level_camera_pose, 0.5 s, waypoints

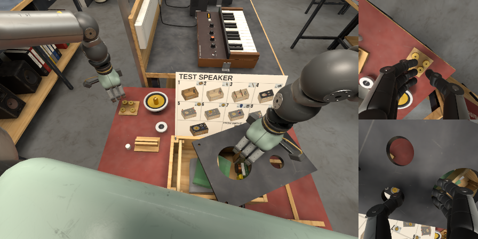R 229 475 190, 0 100 0, -76 0 -65, 46, tips 0 -34 144, 23 38 146, 0 30 147, -23 34 146. L -286 556 479, -1 100 -1, -49 0 87, 16, tips 0 24 145, 23 -10 146, 0 -9 146, -23 -8 146. Base. Camera 1474, 0 85 53, 100 0 0
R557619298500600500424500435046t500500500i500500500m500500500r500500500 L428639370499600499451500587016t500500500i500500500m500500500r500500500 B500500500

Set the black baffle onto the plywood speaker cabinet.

R532620294500600500404500472032t500543480i500474494m500474491r500474493 L428641373499600499446500584014m500501500
